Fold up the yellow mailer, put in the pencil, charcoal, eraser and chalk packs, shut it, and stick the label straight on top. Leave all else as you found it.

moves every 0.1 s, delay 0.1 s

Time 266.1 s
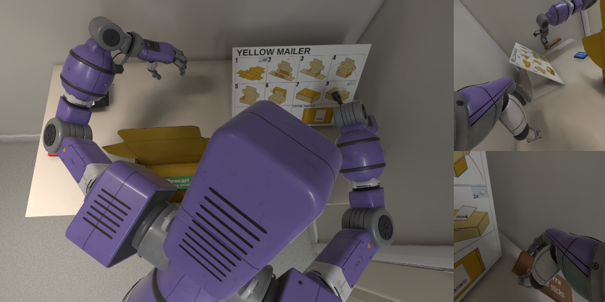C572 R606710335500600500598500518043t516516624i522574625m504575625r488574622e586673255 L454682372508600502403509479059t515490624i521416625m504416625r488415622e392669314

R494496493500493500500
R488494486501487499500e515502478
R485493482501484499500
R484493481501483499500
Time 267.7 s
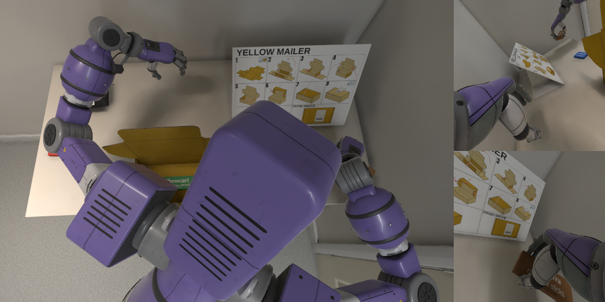C572 R582699308504600507548492587043t515516624i521574625m504575625r488575622e602669216 L454682372508600502403509479059t515490624i521416625m504416625r488415622e392669314

R491495490500490500500
hold
hold
hold
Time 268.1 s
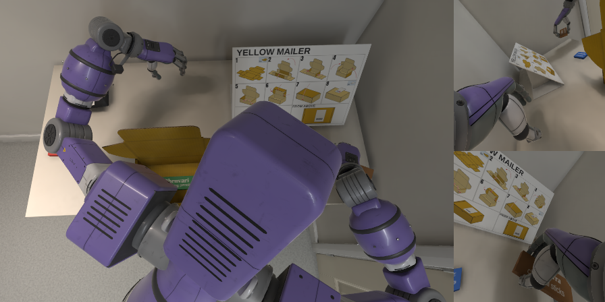C572 R579697305503600508538491592043t514516624i521574625m504575625r488575622e602668212 L454682372508600502403509479059t515490624i521416625m504416625r488415622e392669314

B499500501
B495500507
B488500519
B478499533
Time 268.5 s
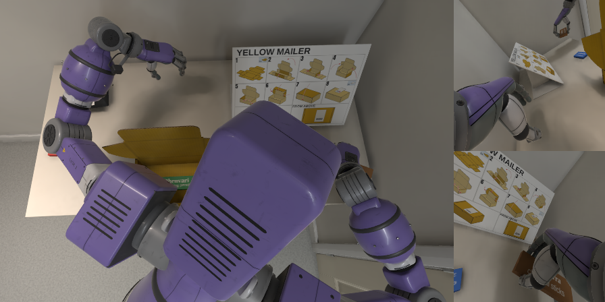C572 R578697305503600508536492593043t514516624i521574625m504575625r488575622e601668214 L452682371508600502403508477059t515490624i521416625m504416625r488415622e389669310

B469499545
B462498557
B457497565
B452497572
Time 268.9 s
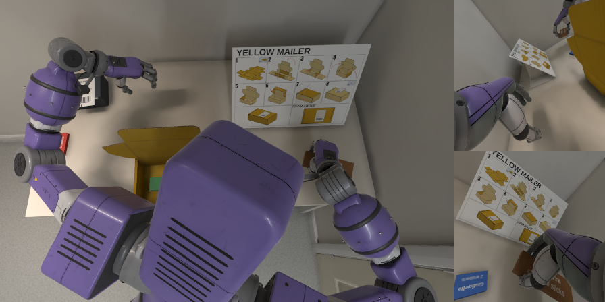C572 R558697307502600508523492597043t514516624i521574625m504575625r488575622e594668220 L423682354508600504407509463059t515490624i521416625m504416625r488415622e369669281

B450497575
Rt502535490 B450496575
B451496573
B454497569
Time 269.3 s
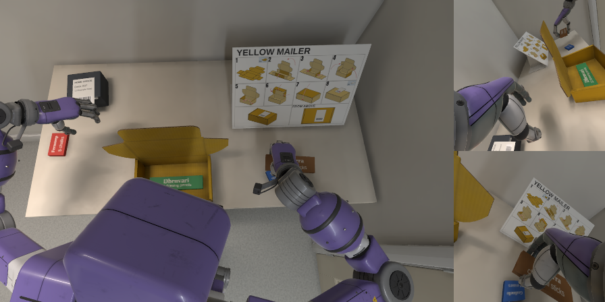C572 R527697303500600508500492600043t515516624i521574625m504575625r488575622e582668227 L386682319507600506418509444059t515490624i521416625m504416625r488415622e349670236

B458497563
B465498554
B471499544
B480499531
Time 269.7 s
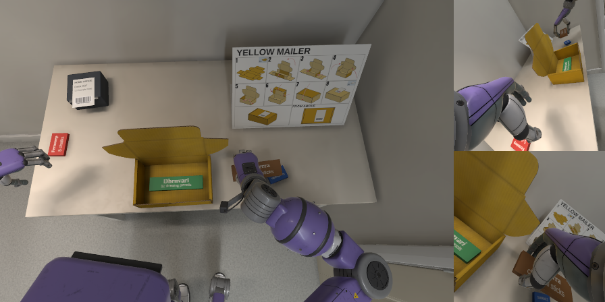C572 R504697295499600509483491598043t515516624i521574625m504575625r488575622e572668230 L362682285506600507429509430059t515490624i521416625m504416625r488415622e341670200

B489499517
hold
hold
hold
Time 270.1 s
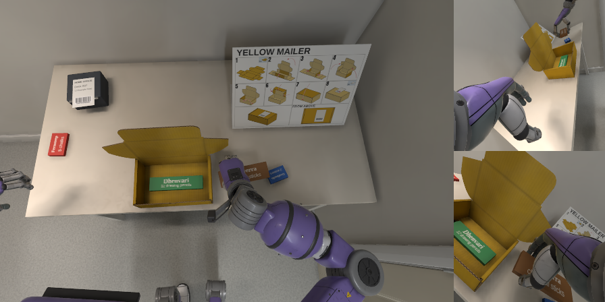C572 R499697293498600508478491597043t515516624i521574625m504575625r488575622e571668230 L358682277506600507432509427059t515490624i521416625m504416625r488415622e340670193

hold
hold
hold
hold
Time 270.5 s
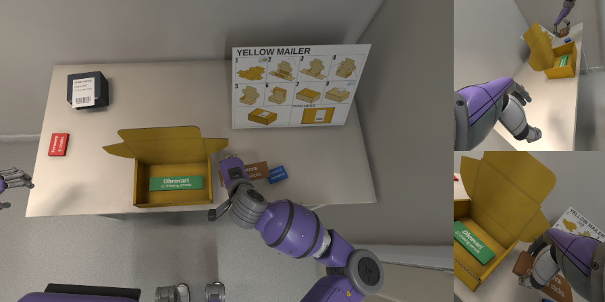C572 R499697293498600508478491597043t515516624i521574625m504575625r488575622e571668230 L358682277505600507432509427059t515490624i521416625m504416625r488415622e340669194

R478501501499502500500
R457501501498504500500
R446502502498504499500
R447502502498504499500
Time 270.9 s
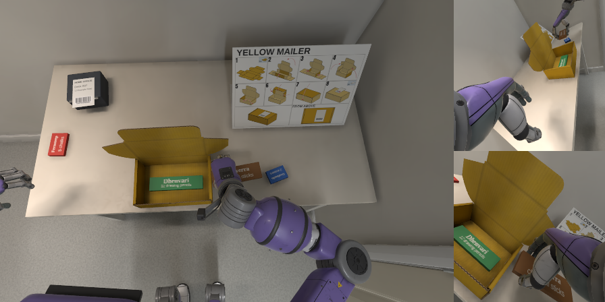C572 R488697293498600506482493598043t515516624i521574625m504575625r488575622e558673242 L358682277505600507432509427059t515490624i521416625m504416625r488415622e340669194

R447501501498504499500e449507533
R448501501498504500500e448504528
R448502501498504500500e448502523
R449503501498504499500e448501519
